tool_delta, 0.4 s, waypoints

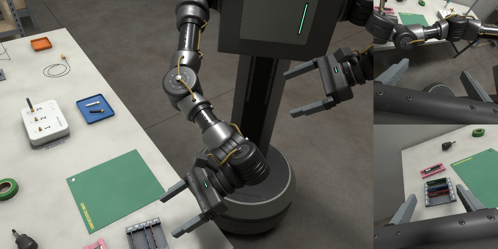R -34 618 378, -82 49 -30, -34 0 94, 84. L 257 445 603, -80 57 18, 6 -22 97, 110. Camera 708, 0 67 74, 100 0 0

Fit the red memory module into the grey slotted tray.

done
